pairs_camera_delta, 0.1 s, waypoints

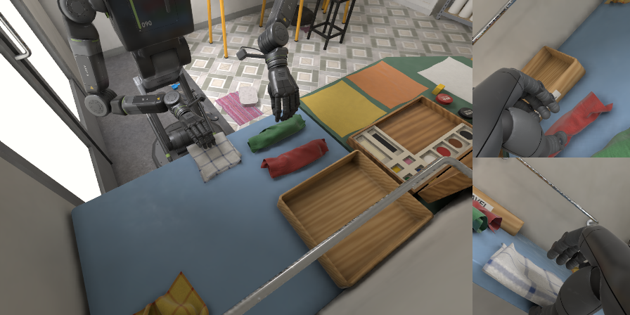R -99 -51 820, 46 87 16, 36 -1 -93, 65, tips 15 6 124, 21 86 126, 4 86 125, -13 87 122, -27 88 109. L 129 -135 715, 8 77 63, -19 -61 77, 24, tips 15 -27 124, 21 -67 125, 4 -66 125, -12 -67 122, -27 -69 109. Base. Camera 663, -2 -57 -82

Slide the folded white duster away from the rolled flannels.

R: position x=-4 y=-2 z=+5 rotation rx=-0.2 ry=-0.4 rz=+0.2 grip=-7 thumb thumb_x=+1 thumb_y=+0 thumb_z=+0 index index_x=+0 index_y=-8 index_z=+0 middle middle_x=+0 middle_y=-9 middle_z=+0 ring ring_x=+0 ring_y=-9 ring_z=+0 little little_x=+0 little_y=-8 little_z=+0 | L: position x=+0 y=+0 z=+0 rotation rx=+0.0 ry=-0.1 rz=+0.4 thumb thumb_x=+0 thumb_y=+1 thumb_z=+0 index index_x=+0 index_y=-1 index_z=+0 middle middle_x=+0 middle_y=+0 middle_z=+0 ring ring_x=+0 ring_y=+0 ring_z=+0 little little_x=-1 little_y=+0 little_z=+1
